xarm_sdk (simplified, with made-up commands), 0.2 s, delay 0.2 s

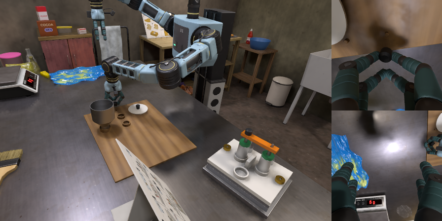R 526 -170 333, 0 0 -100, 0 100 0, 112, tips 19 -66 131, 19 66 131, -19 66 131, -19 -66 131. L 511 66 44, 1 -21 -98, 100 3 0, 14, tips 18 13 129, 19 -18 131, -19 -5 130, -19 4 130. Base. Camera 587 1038 578, -31 -79 -53, -94 34 4
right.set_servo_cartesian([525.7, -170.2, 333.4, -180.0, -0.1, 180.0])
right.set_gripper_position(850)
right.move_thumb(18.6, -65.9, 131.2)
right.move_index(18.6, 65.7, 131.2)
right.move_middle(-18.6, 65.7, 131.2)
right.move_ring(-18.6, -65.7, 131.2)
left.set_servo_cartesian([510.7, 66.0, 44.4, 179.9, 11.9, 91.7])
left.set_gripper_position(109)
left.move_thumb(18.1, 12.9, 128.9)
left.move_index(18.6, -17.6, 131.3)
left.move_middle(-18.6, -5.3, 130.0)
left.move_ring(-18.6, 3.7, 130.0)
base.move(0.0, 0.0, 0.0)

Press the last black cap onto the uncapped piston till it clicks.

right.set_servo_cartesian([525.9, -170.5, 333.3, -179.9, -0.1, 180.0])
left.set_servo_cartesian([490.4, 100.8, 68.1, 180.4, 11.6, 94.5])
left.set_gripper_position(0)
left.move_thumb(18.5, -14.3, 112.7)
left.move_index(18.6, 27.0, 98.2)
left.move_middle(-18.6, 33.8, 94.7)
left.move_ring(-18.6, -35.6, 93.9)
